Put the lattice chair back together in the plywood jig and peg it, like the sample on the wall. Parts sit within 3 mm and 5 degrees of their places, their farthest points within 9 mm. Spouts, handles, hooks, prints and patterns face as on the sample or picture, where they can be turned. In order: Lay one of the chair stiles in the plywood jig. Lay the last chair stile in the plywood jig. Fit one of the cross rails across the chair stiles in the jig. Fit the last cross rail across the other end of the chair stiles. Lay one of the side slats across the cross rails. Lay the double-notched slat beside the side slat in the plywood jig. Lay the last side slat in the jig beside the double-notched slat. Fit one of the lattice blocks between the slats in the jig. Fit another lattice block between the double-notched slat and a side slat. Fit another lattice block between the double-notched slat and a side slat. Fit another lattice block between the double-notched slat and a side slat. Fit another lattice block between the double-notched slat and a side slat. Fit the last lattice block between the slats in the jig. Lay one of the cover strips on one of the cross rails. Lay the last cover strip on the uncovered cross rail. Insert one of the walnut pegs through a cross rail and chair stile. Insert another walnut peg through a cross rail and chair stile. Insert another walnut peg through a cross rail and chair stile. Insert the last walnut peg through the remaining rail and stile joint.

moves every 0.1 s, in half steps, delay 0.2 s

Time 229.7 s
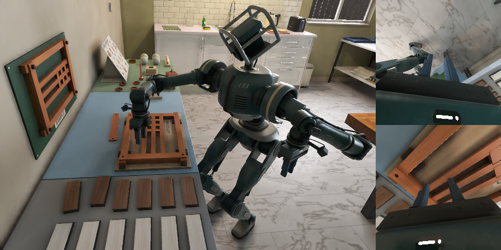C530 R448662490498600499535501594045e459622565 L595650421500600500419500442028e660628437

R444500567500536500500
R444500567500536500500
R444500567500538500500
R442500568502538500500
R442502570502536500500
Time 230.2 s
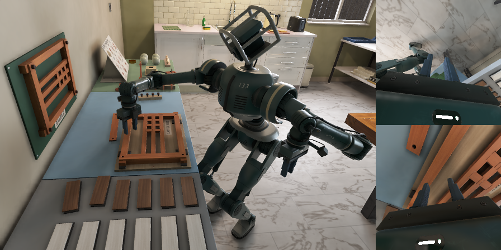C530 R431662510498600500569501573045e458622580 L595650421500600500419500442028e661628437

R444502567500536500500
R444500567500538500500
R444500567500538500500
R444506567500536500500
R448518565500536500500
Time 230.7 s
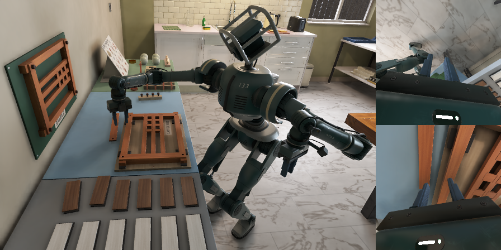C530 R417663527499600500588501547045e458621590 L595650421500600500419500442028e661628437

R458538554502532500500
R470554538502526500500
R484548520500516502500
R493530507500506502500
R498514500
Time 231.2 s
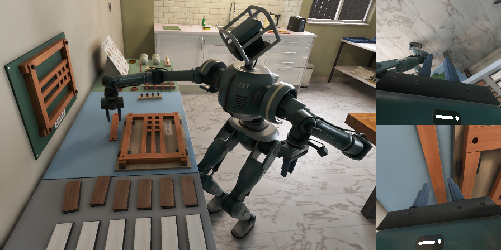C530 R406672541500600501598500519045e459624594 L595650421500600500419500442028e660628437

hold
hold
hold
hold
R502504500
R502510500
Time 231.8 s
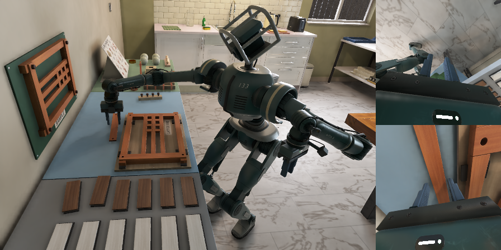C530 R405674542499600501598501518045e460625594 L595650421500600500419500442028e660628437

R502516500
R500520500
hold
R500504500
R500500500500500500479
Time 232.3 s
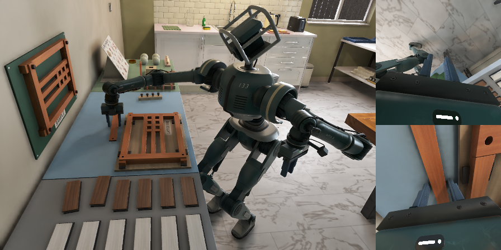C530 R405678542499600501598501518045e460626594 L595650421500600500419500442028e660628437

hold
hold
hold
hold
hold
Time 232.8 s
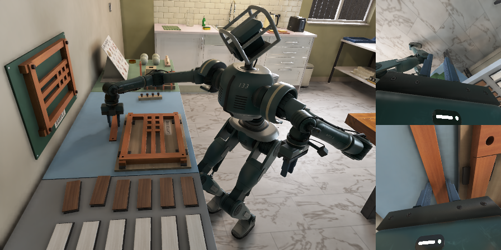C530 R405678542499600501598501518034e460626594 L595650421500600500419500442028e660628437

R500486500
R500466500
R504438501500496500500
R508420503500488500500
R521434509500478500500
R532464516500470500500
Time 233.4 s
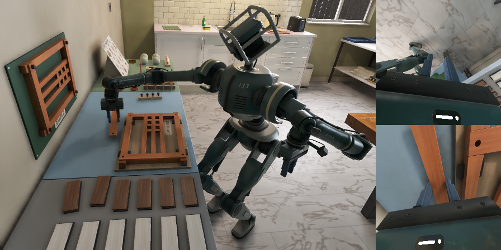C530 R406666542499600501597501522034e459622595 L595650421500600500419500442028e660628437

R539486519500466500500
R543494519500464498500
R545498521500464498500
R545500521500466500500
R545500521500466500500
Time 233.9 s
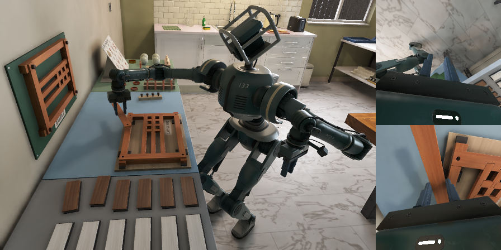C530 R417661547499600501585501552034e462620606 L595650421500600500419500442028e660628437

R543498521500464500500
R543498521500464498500
R545500519500464498500
R545500519500464500500
R543498521500466500500
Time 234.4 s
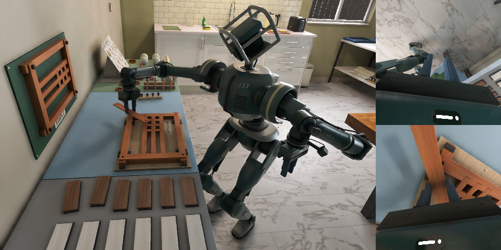C530 R431661553499600500560501580034e467619617 L595650421500600500419500442028e660628437

R543498521500466500500
R545500521500464498500
R545500521500464500500
R543498521500466500500
R543498519500466500500
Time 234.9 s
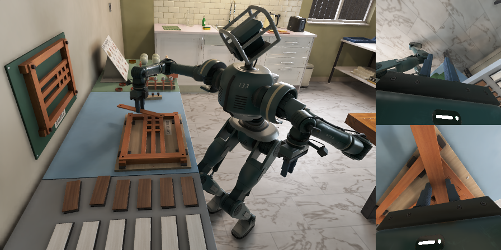C530 R442661558499600500533501594034e473617626 L595650421500600500419500442028e660628437

R543500519500464498500
R545502521500464498500
R541504519500466500500
R532520516500470500500
R524534511502476500500
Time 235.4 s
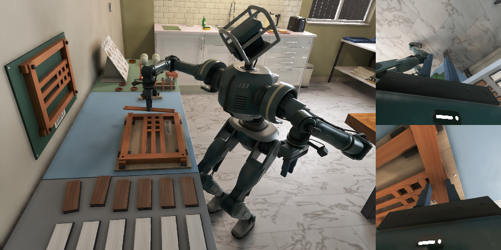C530 R455662564500600499497501600034e480614634 L595650421500600500419500442028e660628437

R513532504502486500500
R502524502
R500512500
hold
hold
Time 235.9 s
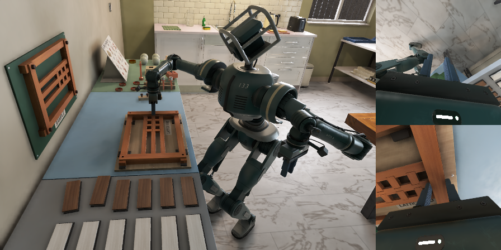C530 R457669565500600500488500599034e482613636 L595650421500600500419500442028e660628437

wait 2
R498504500
R498508498
R498508498
R500506500498500500500
R500504500
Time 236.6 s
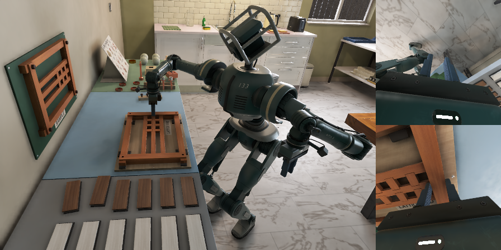C530 R457670565500600500488500599034e481613636 L595650421500600500419500442028e660628437

hold
hold
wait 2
R500502500500500500510
R500502500500500500508
hold
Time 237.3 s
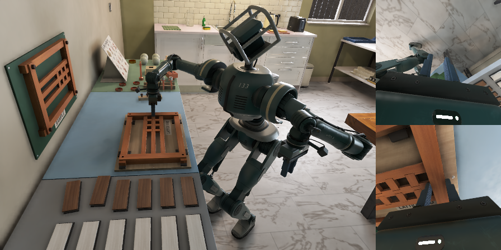C530 R457670565500600499488501599038e482613636 L595650421500600500419500442028e660628437

hold
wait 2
R500482500
R499466506
R491464525
R482472549500500500483
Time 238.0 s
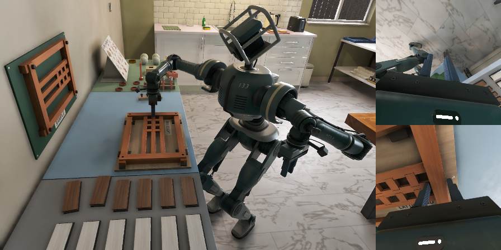C530 R457667566500600499488501599042e482613637 L595650421500600500419500442028e660628437

R469484574
R461494593e556478541
R460498604e555478534
R458500604e550478528
R458500604e541484521
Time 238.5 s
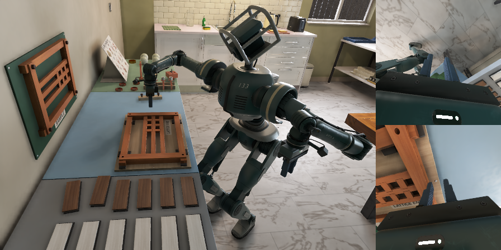C530 R450663584500600499489501599025e495607646 L595650421500600500419500442028e660628437

R458500604
R460500604
R460500604
R458498602
R460500600
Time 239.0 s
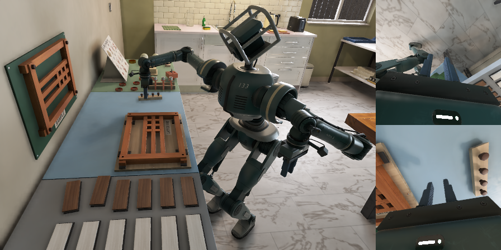C530 R437663615500600498489502599025e503603650 L595650421500600500419500442028e660628437

R468508583
R477514559
R488516530
R495516509
R500510500
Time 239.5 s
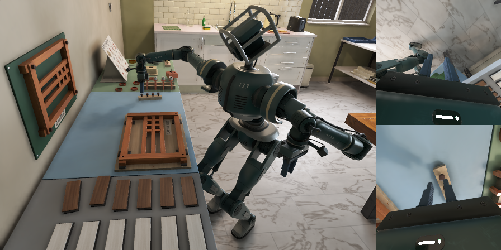C530 R430665634500600498489502599025e502603650 L595650421500600500419500442028e660628437

R500504500
hold
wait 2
R500502500502500500500
R500504500
R500512500
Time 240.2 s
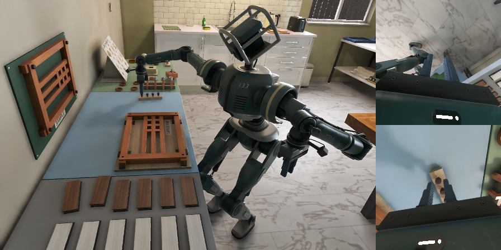C530 R429667635500600499489501599025e502603650 L595650421500600500419500442028e660628437

R500520500
R500518500e498508500
R500514500
hold
hold
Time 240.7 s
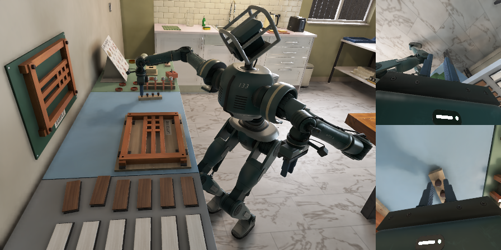C530 R429671634500600499489501599025e502604649 L595650421500600500419500442028e660628437

R500500500500500500474
hold
hold
hold
hold
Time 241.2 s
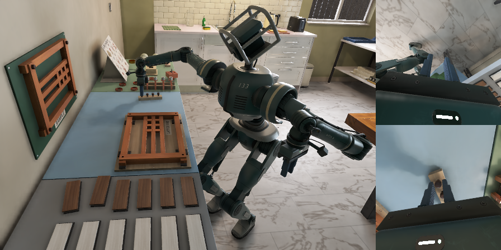C530 R429671634500600499489501599016e502604649 L595650421500600500419500442028e660628437

hold
R500486500
R500468498
R501442490
R499426478
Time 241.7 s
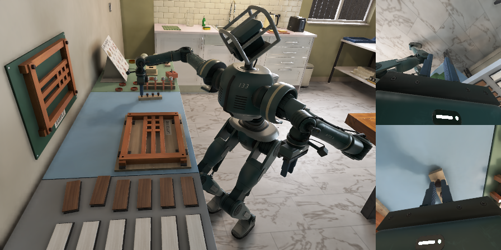C530 R429668634500600499489501599015e502603650 L595650421500600500419500442028e660628437

R498444450
R494472422
R492490404
R494498400
R493502398
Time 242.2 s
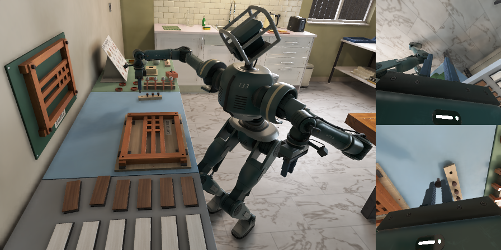C530 R428656616500600500489500599015e497605647 L595650421500600500419500442028e660628437

R493502396
R491502396
R493500398
R493500398
R493502398
